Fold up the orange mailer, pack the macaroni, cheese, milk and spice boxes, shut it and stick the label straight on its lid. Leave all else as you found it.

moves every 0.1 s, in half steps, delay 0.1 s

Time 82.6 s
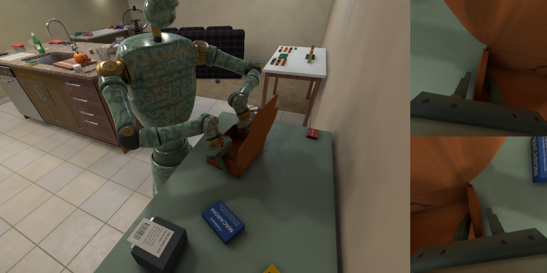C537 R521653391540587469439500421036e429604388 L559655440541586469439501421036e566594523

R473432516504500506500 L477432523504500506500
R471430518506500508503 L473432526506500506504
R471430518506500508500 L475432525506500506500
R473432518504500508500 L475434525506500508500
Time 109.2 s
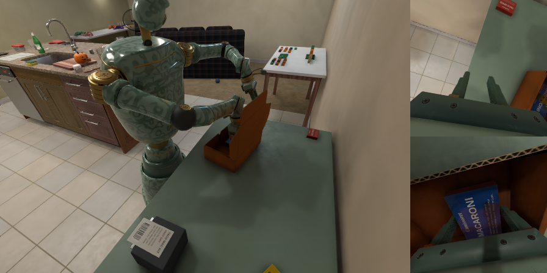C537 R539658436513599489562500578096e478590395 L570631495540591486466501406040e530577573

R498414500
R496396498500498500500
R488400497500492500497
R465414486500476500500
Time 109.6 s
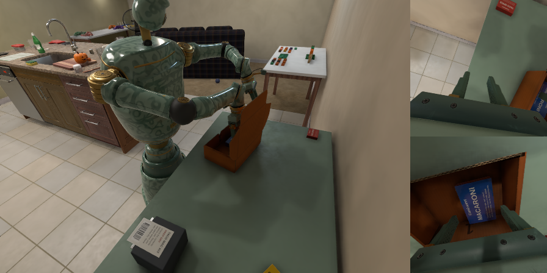C537 R537636436515598490558500581096e479579391 L570631496540591486466501406040e530577573

R440436475500458502500
R422462469500444502500
R414484467500438502500
R410496465500436502500
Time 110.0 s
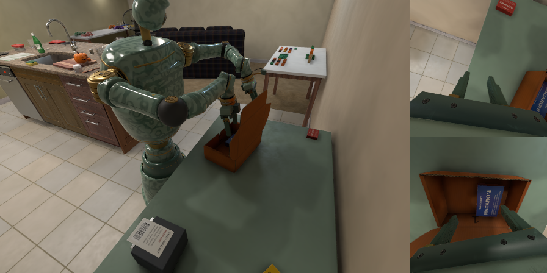C537 R521629429518598497521500598093e470575374 L570631495540591486466501406040e530577573

R416498469500440502497
R445500481500462502500
R478500493
hold
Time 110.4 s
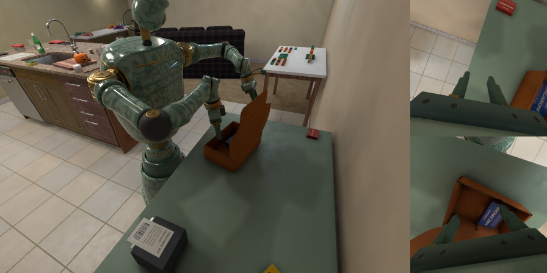C537 R512629426518598501498500600090e462578365 L570631495540591486466501406040e530577573

hold
B500499501
R498500500500500500497 B499495508
B498486520
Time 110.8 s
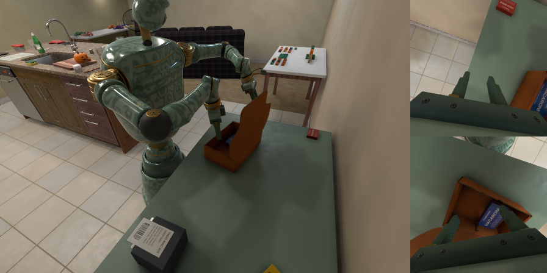C537 R512629426517599501497500600087e463578365 L569631496540591487467501406040e529577573

B497476535
B496466549
R498498496 B495458560
B495453567
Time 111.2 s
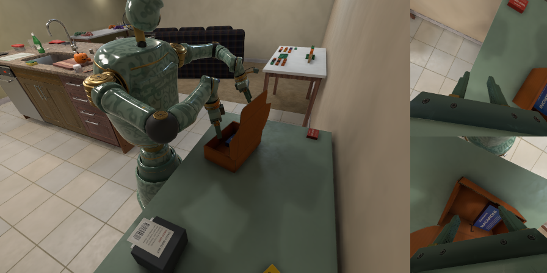C537 R510629428517599503484500599087e470578360 L558631505541591492480501402040e507577576

B495450572
B495449573
B496450572
B496453567
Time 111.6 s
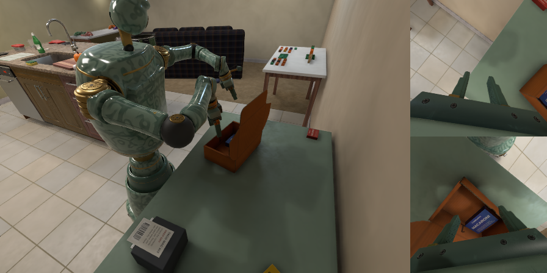C537 R507629430516598507461500592087e483578356 L535631517542591502504501400040e472577574

B496459559
B496467548
B497476535
B498486521
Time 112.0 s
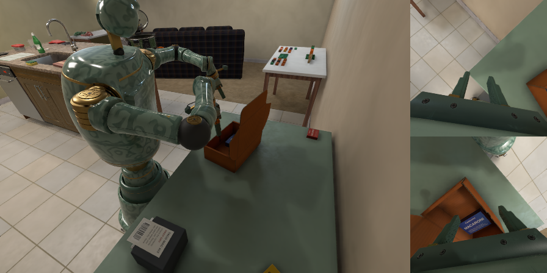C537 R505629431515598509450500586087e492578354 L522631520541591508516501401040e449577569

R500500502
hold
hold
hold
